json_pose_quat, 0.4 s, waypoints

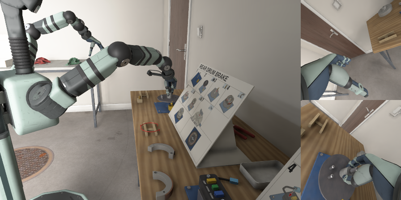R 664 -252 85, 1 -1 -100, 94 34 1, 19, tips 12 24 104, 20 56 105, 6 56 105, -8 36 46. L 526 252 262, 0 0 -100, -100 0 0, 81, tips 13 10 103, 18 -89 104, 3 -89 105, -11 -90 102. Base. Camera -138 -961 421, 64 69 -33, 73 -68 0
{"right": {"position": [0.664, -0.252, 0.085], "rotation": [0.006, 0.573, 0.820, -0.001], "gripper": 0.019, "thumb": [0.012, 0.024, 0.104], "index": [0.020, 0.056, 0.105], "middle": [0.006, 0.056, 0.105], "ring": [-0.008, 0.036, 0.046]}, "left": {"position": [0.526, 0.252, 0.262], "rotation": [0.001, 0.707, -0.707, -0.001], "gripper": 0.081, "thumb": [0.013, 0.010, 0.103], "index": [0.018, -0.089, 0.104], "middle": [0.003, -0.089, 0.105], "ring": [-0.011, -0.090, 0.102]}, "base": [0.000, 0.000, 0.000]}

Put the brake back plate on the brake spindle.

{"right": {"position": [0.665, -0.252, 0.082], "rotation": [0.010, 0.580, 0.815, 0.004], "gripper": 0.005, "thumb": [0.014, 0.039, 0.099], "index": [0.019, 0.048, 0.103], "middle": [0.005, 0.048, 0.102], "ring": [-0.008, 0.035, 0.047]}, "left": {"position": [0.525, 0.252, 0.262]}}
